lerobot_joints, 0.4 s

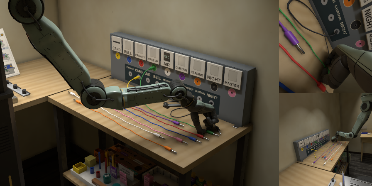R joints 30 25 69 6 -51 -47, 686 -344 802, 5 -44 -90, 99 12 0, 7, tips 22 37 129, 24 75 130, 8 52 89, -13 49 80. Torso joints 666. Camera -502 -1263 1620, 60 70 -39, 76 -66 0
{"j1.pos": 30.0, "j2.pos": 25.1, "j3.pos": 69.2, "j4.pos": 5.6, "j5.pos": -50.7, "j6.pos": -47.4, "grip.pos": 6, "thumb_x.pos": 22.3, "thumb_y.pos": 37.4, "thumb_z.pos": 128.7, "index_x.pos": 23.7, "index_y.pos": 74.6, "index_z.pos": 129.8, "middle_x.pos": 7.8, "middle_y.pos": 52.0, "middle_z.pos": 89.4, "ring_x.pos": -13.3, "ring_y.pos": 48.7, "ring_z.pos": 79.6, "t1.pos": 665.9}

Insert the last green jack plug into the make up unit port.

{"j1.pos": 30.0, "j2.pos": 25.1, "j3.pos": 69.0, "j4.pos": 5.5, "j5.pos": -50.6, "j6.pos": -47.4, "grip.pos": 0, "thumb_x.pos": 22.3, "thumb_y.pos": 42.4, "thumb_z.pos": 128.7, "index_x.pos": 23.7, "index_y.pos": 70.7, "index_z.pos": 130.8, "middle_x.pos": 7.8, "middle_y.pos": 52.1, "middle_z.pos": 89.8, "ring_x.pos": -13.3, "ring_y.pos": 48.9, "ring_z.pos": 79.5, "t1.pos": 665.8}
